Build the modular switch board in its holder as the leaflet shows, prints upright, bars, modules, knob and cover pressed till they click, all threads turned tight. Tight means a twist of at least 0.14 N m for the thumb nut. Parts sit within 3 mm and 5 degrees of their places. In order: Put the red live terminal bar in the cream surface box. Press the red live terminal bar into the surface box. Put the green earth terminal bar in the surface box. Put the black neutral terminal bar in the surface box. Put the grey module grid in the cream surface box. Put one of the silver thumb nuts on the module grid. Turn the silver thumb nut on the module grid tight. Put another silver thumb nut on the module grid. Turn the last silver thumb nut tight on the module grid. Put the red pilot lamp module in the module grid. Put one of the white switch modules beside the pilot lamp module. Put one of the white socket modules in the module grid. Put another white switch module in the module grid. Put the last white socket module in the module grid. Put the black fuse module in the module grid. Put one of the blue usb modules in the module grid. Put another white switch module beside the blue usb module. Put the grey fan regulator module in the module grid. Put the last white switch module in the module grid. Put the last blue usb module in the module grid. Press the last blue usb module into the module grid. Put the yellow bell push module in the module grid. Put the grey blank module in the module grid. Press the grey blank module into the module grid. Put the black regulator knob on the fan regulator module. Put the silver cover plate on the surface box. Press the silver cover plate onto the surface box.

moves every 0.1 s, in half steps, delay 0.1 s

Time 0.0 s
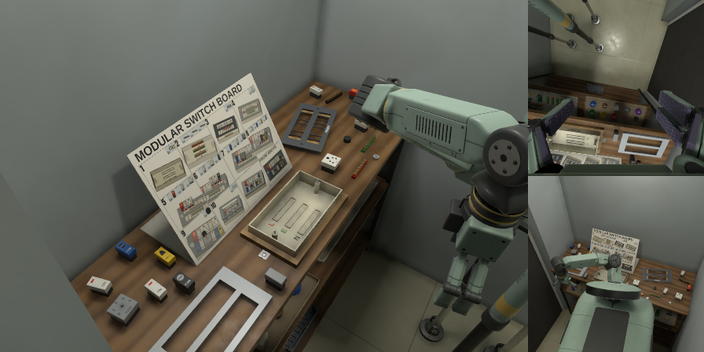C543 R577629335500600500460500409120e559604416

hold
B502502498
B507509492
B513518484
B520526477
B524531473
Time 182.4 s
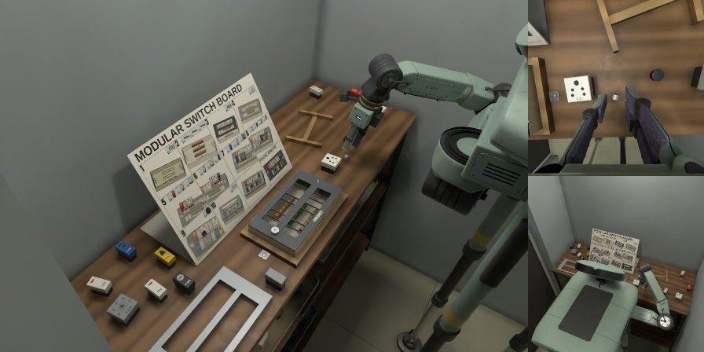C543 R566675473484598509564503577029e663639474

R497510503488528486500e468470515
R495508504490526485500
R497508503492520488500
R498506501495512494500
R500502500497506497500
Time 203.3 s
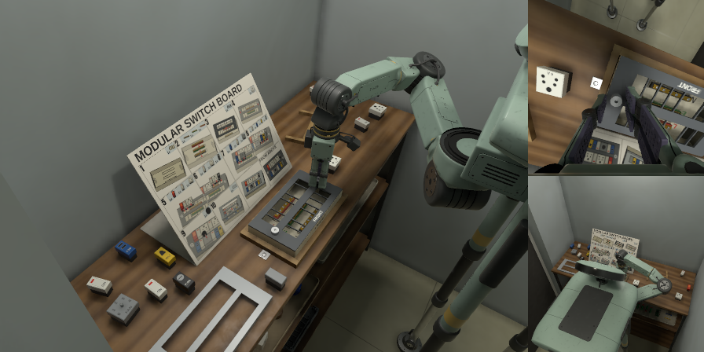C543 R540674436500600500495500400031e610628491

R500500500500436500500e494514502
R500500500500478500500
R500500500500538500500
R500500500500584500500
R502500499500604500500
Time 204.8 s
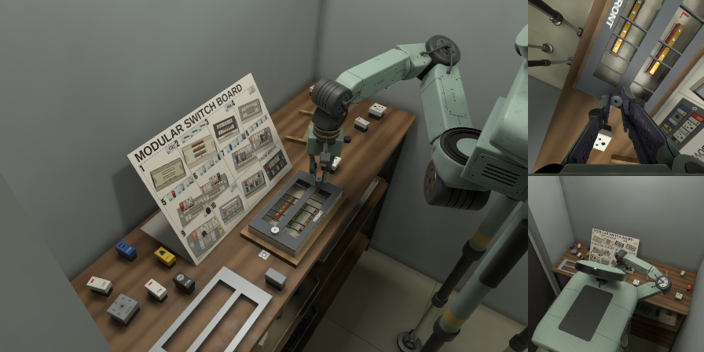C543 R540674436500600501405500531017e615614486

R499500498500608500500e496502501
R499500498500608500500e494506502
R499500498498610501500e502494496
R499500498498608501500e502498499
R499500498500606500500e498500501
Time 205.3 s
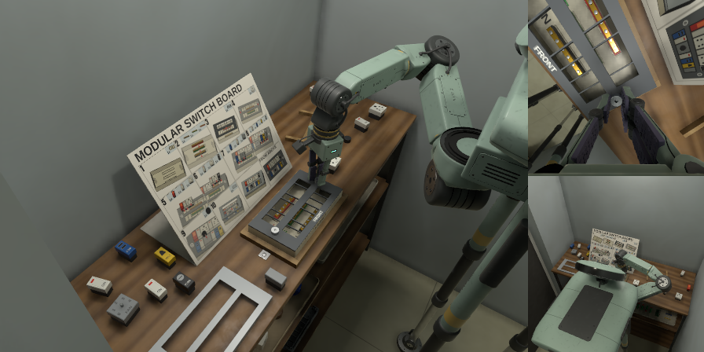C543 R540674436500600500477500597017e615614486

R497500500500608500500e497504503
R497500500500606500500e497508503
R497500500500606500500e500500500
R499500498500608500500e500504503
R500500500500606500500e502494499
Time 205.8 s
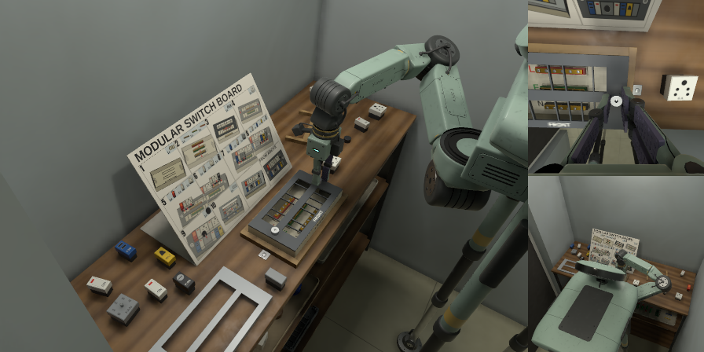C543 R539674436500600500570500571017e614615487

R498500501500606500500e501500502
R500500500501610502500e503500500
R500500500501608502500e500502500
R500500500500608500500
R500500500500600500500e511464485
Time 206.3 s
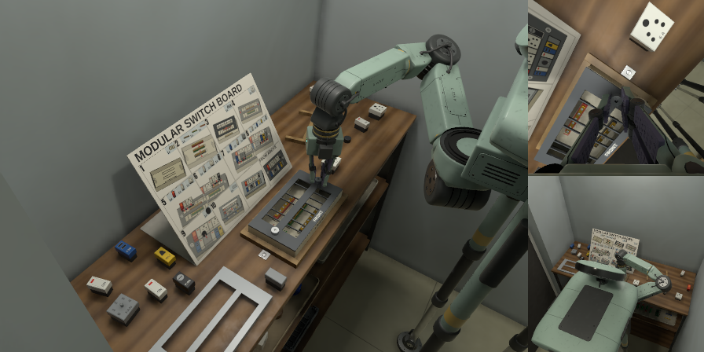C543 R540674436500600500598500479017e615612486

R500500500500562500500
R500500500500524500500
hold
hold
R500498500500496500514
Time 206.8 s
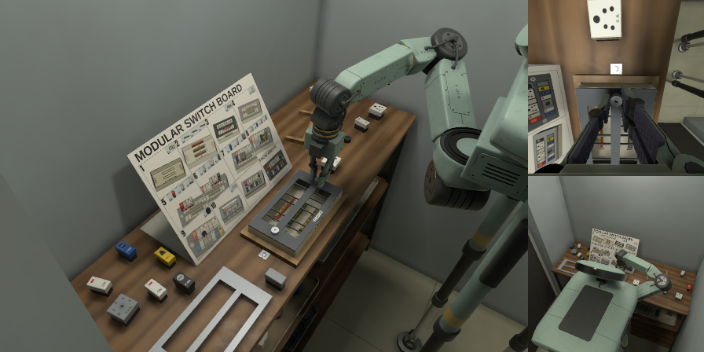C543 R540674436500600500583500444017e616609484

R500498500500486500500
R500500500500452500500
R500502500500414500500
R499500498500398500500e483556523
R499500498500396500500
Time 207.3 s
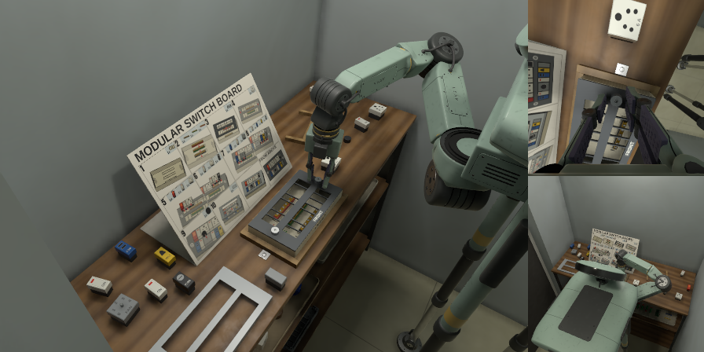C543 R540674436500600500597500476031e615614486

R500500500500394500500
R500500500500394500500
R499500498500396500500e487528506
R499502498502394499500e490514503
R502500499502392499500e498500501
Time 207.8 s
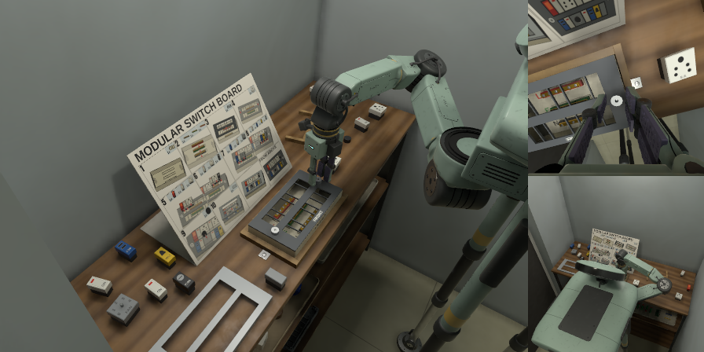C543 R539674436500600500573501568031e611627490

R502500499500394500500e500500500
R502500499500394500500e503498500
R500500500500394500500e498506501
R500500500500394500500e500500500
R500500500500394500500e501502502
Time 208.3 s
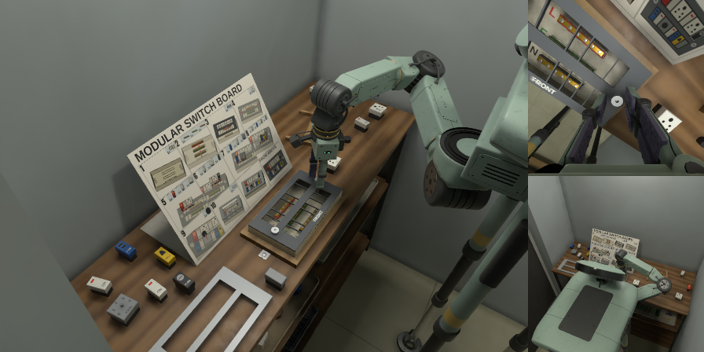C543 R540674436500600500482500598031e610627490

R503500500500396500500e504496499
R503500500500394500500e499502498
R500500500500394500500e500500500
R500500500500394500500e497504500
R501500502500396500500e502500499
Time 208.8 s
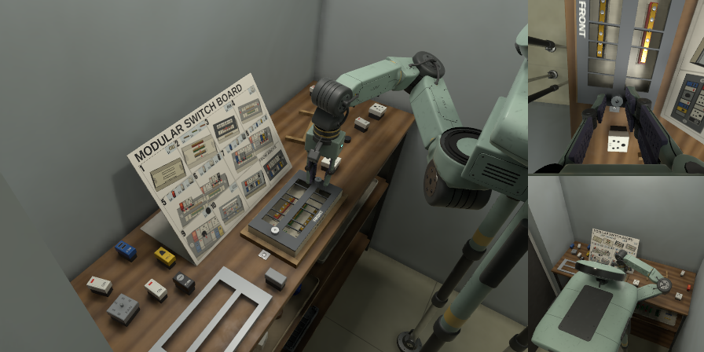C543 R540674436500600500404500529031e610628490

R501500502500392500500e500504500
R501500502500394500500e502490496
R500500500500396500500e500500500
R500500500500394500500e502496499
R498500501500394500500e498504501
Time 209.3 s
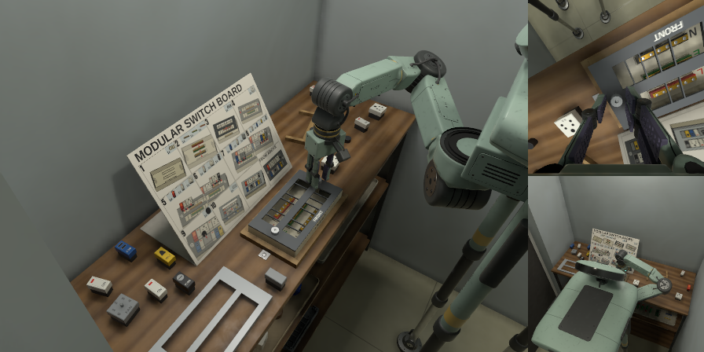C543 R540674436500600500424500435031e611627490

R500500503500394500500e502496499
R498500501500392500500e496508501
R500500500500394500500
R500500500500400500482
R498500501500436500500
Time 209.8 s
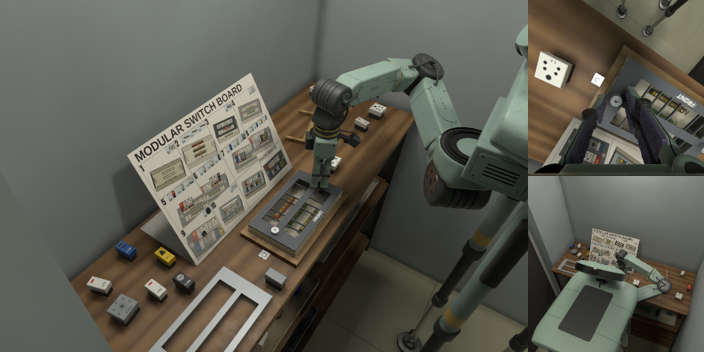C543 R540674436500600500513500401031e609633491

R500500500502482499500
R500500500502538499500
R502502499500582500500e518458493
R502502499500604500500
R502502499500610500494
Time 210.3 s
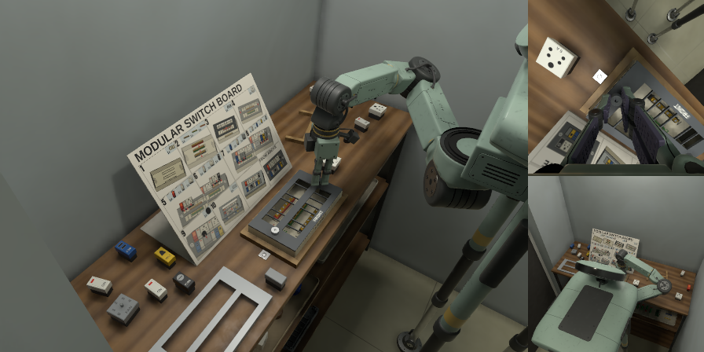C543 R540674436500600500502500400017e610630491

R502500499500608500500
R502500499500608500500
R500500497500606500500
R500500497500606500500e506470489
R500500497500610500500e503486495
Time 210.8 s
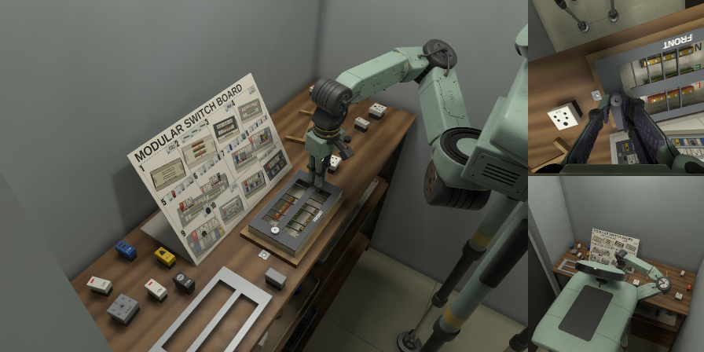C543 R540674436500600500416500445017e614617487

R500500497500610500500e497500500
R499500498500608500500e499494498
R499500498500608500500e499496498
R499500498500606500500e498502501
R499500498500608500500e500498500
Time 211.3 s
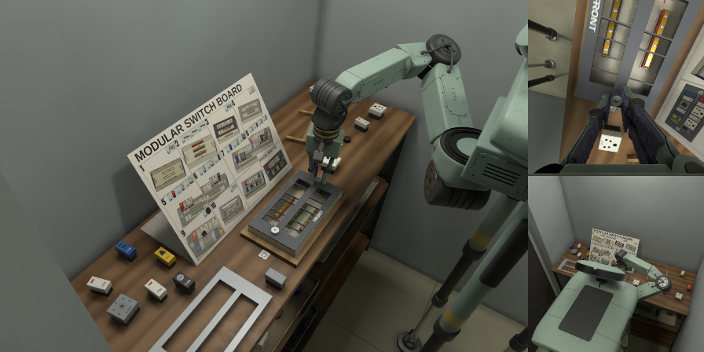C543 R540674436500600500414500551017e614614486

R499500498498610501500e498506501
R499500498500608500500e498502501
R499500498500608500500e497504503
R499500498500606500500e497506503
R497500500501606502500e500500500
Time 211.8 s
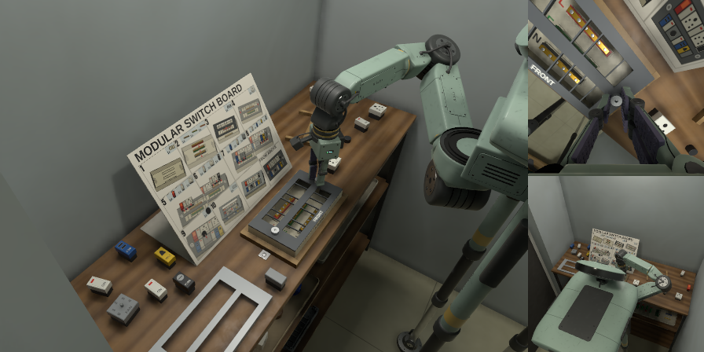C543 R540674436500600500488500599017e614615487

R497500500501610502500e500500500
R500500500500610500500e502496499
R500500500500608500500e500504503
R500500500500608500500e501502502
R498500501500608500500e500500500
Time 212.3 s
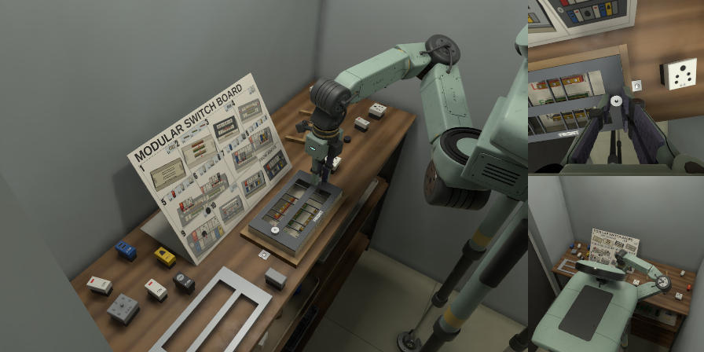C543 R540674436500600500578500563017e614615487

R500500500500608500500e500506503
R500500500500608500500e503500500
R500500500500608500500
R500500500500600500500e514458483
R500500500500564500500
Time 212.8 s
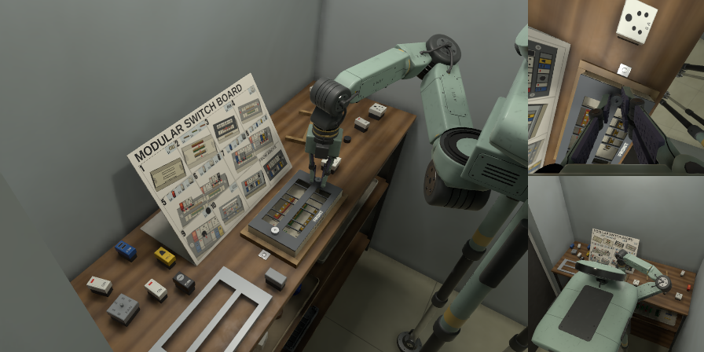C543 R540674436500600500595500469017e615613486

R500500500500522500500
hold
hold
R500500500500496500514
R500500500500486500500
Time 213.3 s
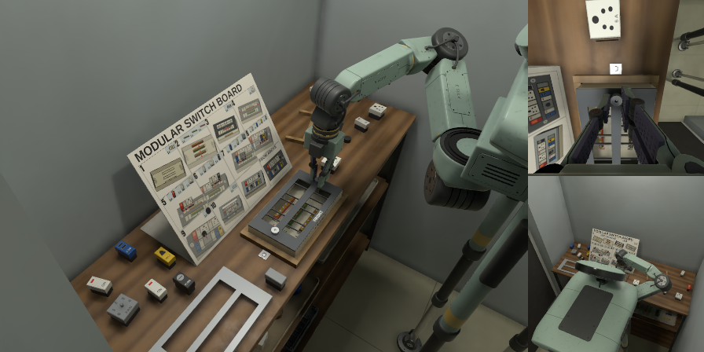C543 R540674436500600500582500443017e616609484

R500500500500452500500
R499500498500414500500
R499502498500396500500e483556523
R500502500500392500500
R500500500500392500500
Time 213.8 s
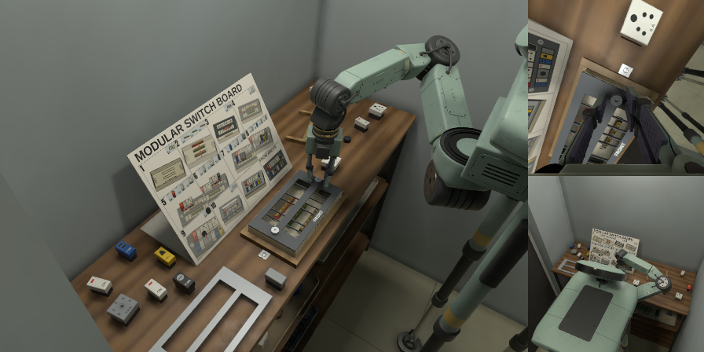C543 R539674436500600500600500504031e613620488

R499500498500394500500
R499500498500394500500
R502500499500396500500e493516504
R502500499500396500500e496506501
R502500499501392502500e502496499
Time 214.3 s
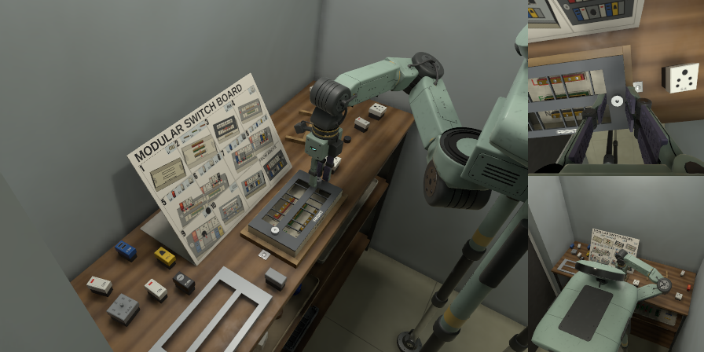C543 R539674436500600499560500580031e610628490

R500502500500394500500e500500500
R500500500500392500500e502496499
R502500499500392500500e498506501
R503500500500392500500e502496499
R500500500500392500500e498504501
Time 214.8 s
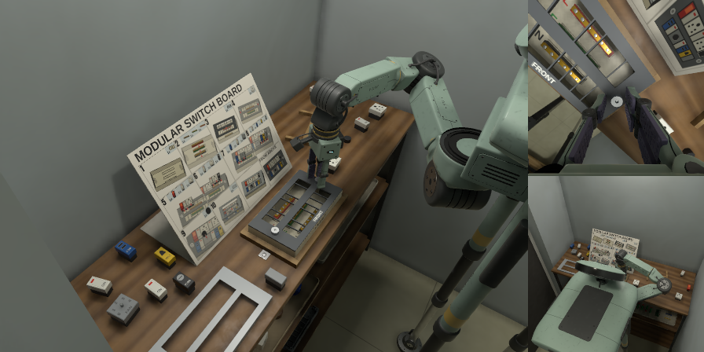C543 R540674436500600500465500593031e610628490

R500500500500396500500e500500500
R500500500500392500500e507490499
R501500502500394500500e504494499
R501500502500392500500e503500500
R501500502500396500500e500504500
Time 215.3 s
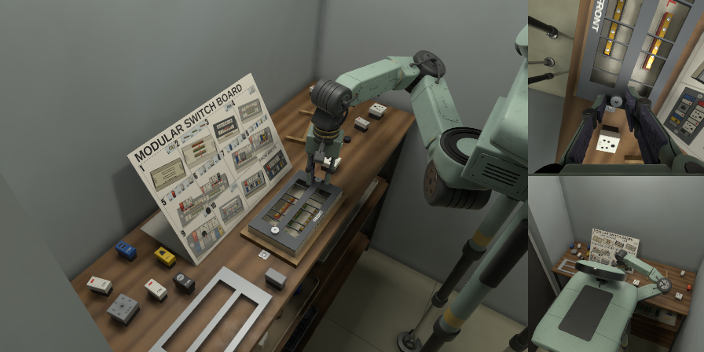C543 R540674436500600500400500509031e611627490

R501500502500396500500e502498499
R500500500500394500500e497502500
R500500500500392500500e500498500
R498500501500394500500e497502500
R500500503500392500500e499500498
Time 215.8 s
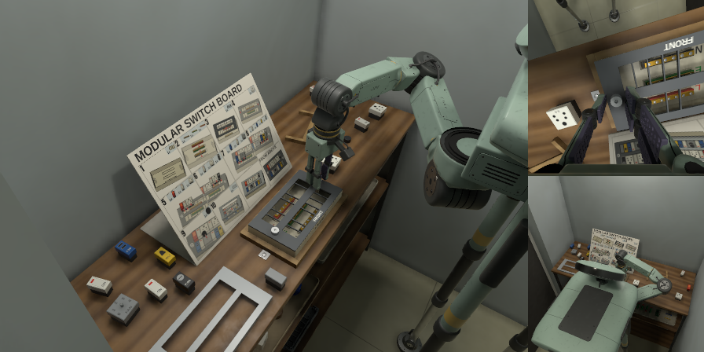C543 R540674436500600500437500422031e611628490

R498500501500392500500e498506501
R500500500500392500500
R500500500500400500482e488536508
R500500500500436500500
R500500500500480500500
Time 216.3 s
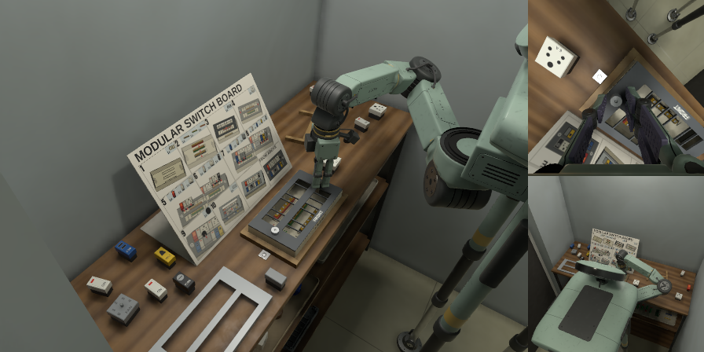C543 R540674436500600500527500404030e609633491

R500500500500538500500
R500500500500584500500
R502500499502604499500
R502500499500608500500
R502500499500608500494e518444484
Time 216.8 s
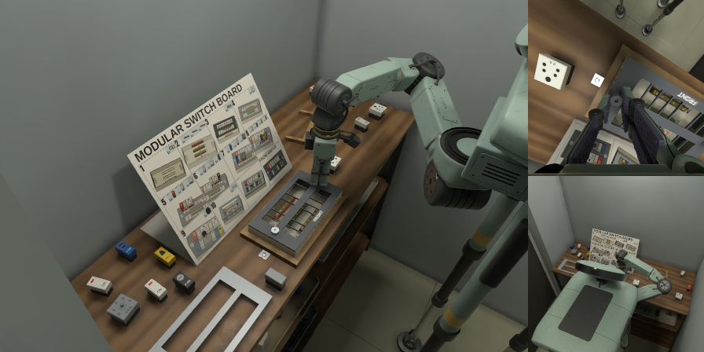C543 R540674436500600500471500404017e612625490

R500500497500608500500
R500500497500606500500
R500500497500608500500e508474491
R500500497500608500500e502490496
R500500497500608500500e498502501
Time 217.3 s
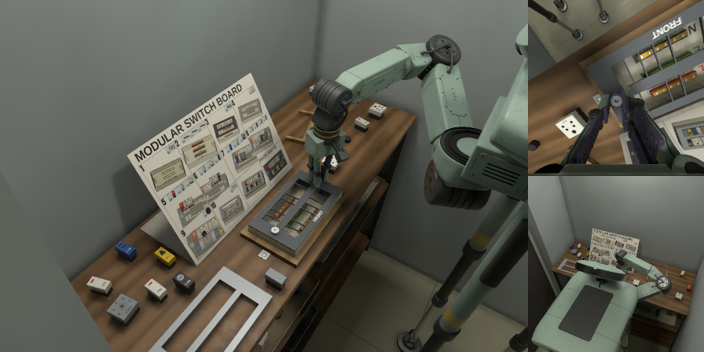C543 R540674436500600500407500464017e615615487

R499500498500610500500e497506503
R499500498500608500500e498500501
R499500498498608501500e497508503
R499500498498608501500e498504501
R499500498500608500500e498502501
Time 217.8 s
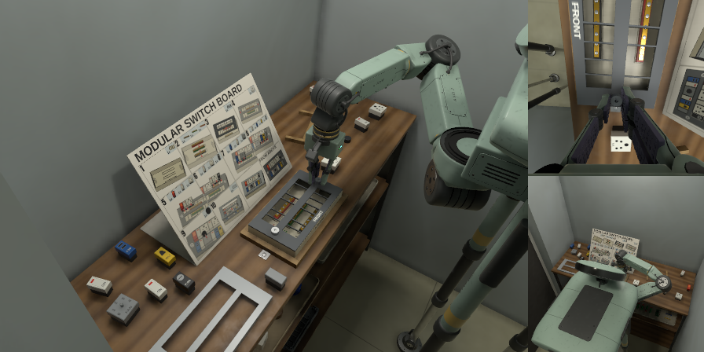C543 R540674436500600500420500560017e614615487

R499500498500608500500e500494497
R499500498500608500500e499498498
R497500500500606500500e498502501
R497500500500606500500e500498500
R499500498500606500500e497506503
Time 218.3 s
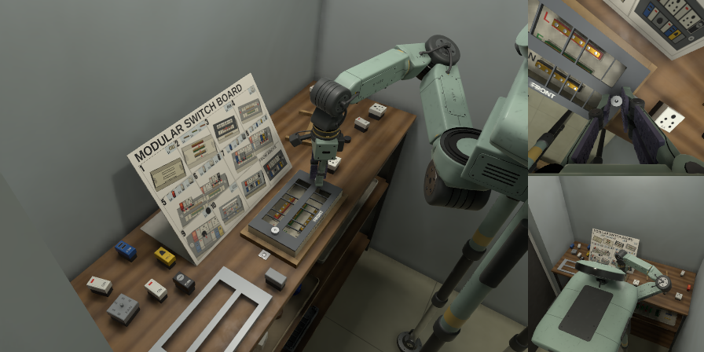C543 R540674436500600500509500600017e614615487

R500500500501608502500e500506503
R500500500501606502500e498504501
R500500500500608500500e503492497
R500500500500608500500e502496499
R500500500500606500500e500506503
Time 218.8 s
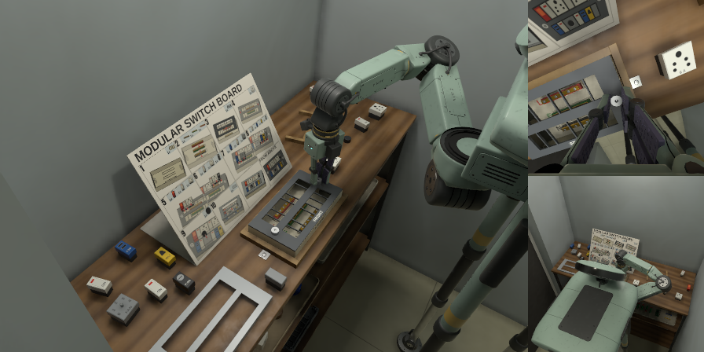C543 R539674436500600500589500545017e614615487

R500500500500606500500e503498500
R500500500498606501500
R500500500500602500500e515458484
R500500500500562500500
R500500500500520500500
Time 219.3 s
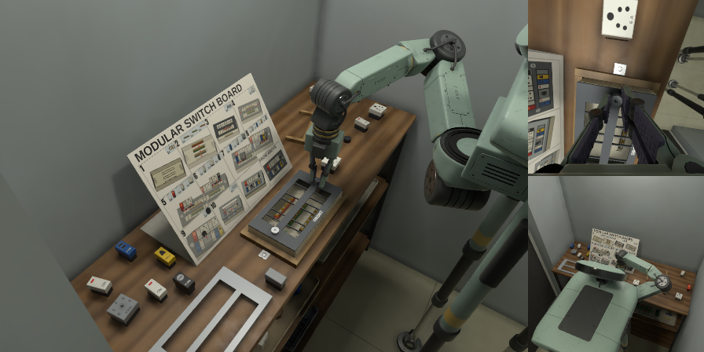C543 R540674436500600500584500446017e616609484

R500500500500504500500
hold
hold
R500500500500496500514
R500500500500486500500
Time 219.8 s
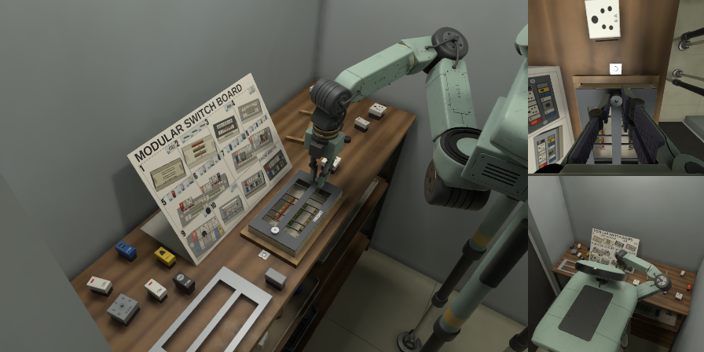C543 R540674436500600500582500442017e616609484

R500500500500452500500
R499500498500418500500
R499500498500402500500
R499500498500396500500e483554520
R500500500500398500500
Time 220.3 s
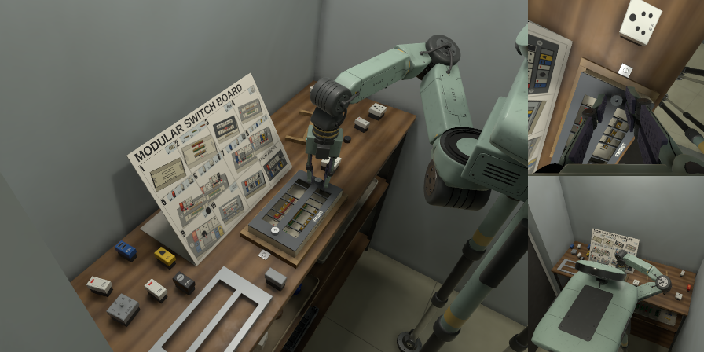C543 R539674436500600500600500503031e613619488

R500502500500400500500
R499502498500398500500
R499500498500398500500e490518503
R500500500502396499500
R502500499502396499500e498498501
